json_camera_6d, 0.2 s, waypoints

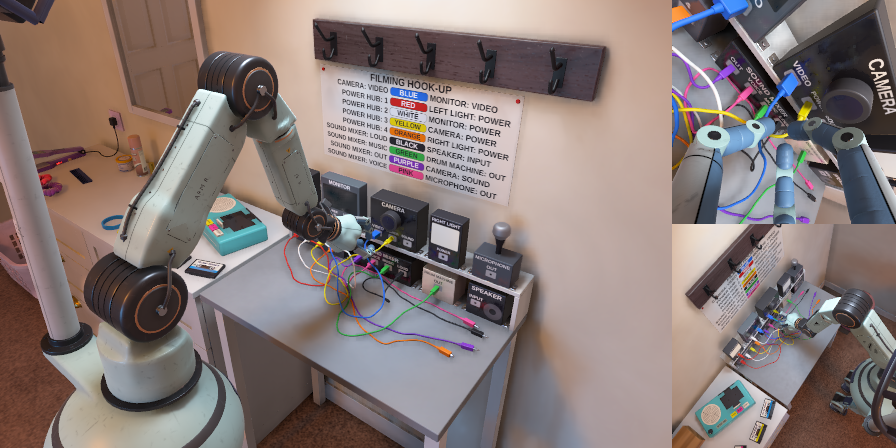R 76 44 1300, 57 21 79, 82 -15 -55, 18, tips 0 -19 146, 11 6 143, -17 11 147. Base. Camera 863, -4 -86 -51
{"arm": {"position": [0.076, 0.044, 1.300], "rotation": [-0.001, -0.965, 0.261, 0.820, -0.150, -0.553], "gripper": 0.018, "thumb": [0.000, -0.019, 0.146], "index": [0.011, 0.006, 0.143], "middle": [-0.017, 0.011, 0.147]}, "base": [0.000, 0.000, 0.000]}

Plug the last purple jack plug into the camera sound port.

{"arm": {"position": [0.121, 0.096, 1.266], "rotation": [0.216, -0.946, 0.244, 0.677, -0.035, -0.735], "gripper": 0.024, "thumb": [0.000, -0.019, 0.146], "index": [0.017, 0.010, 0.146], "middle": [-0.018, 0.011, 0.147]}, "base": [0.001, 0.000, 0.000]}
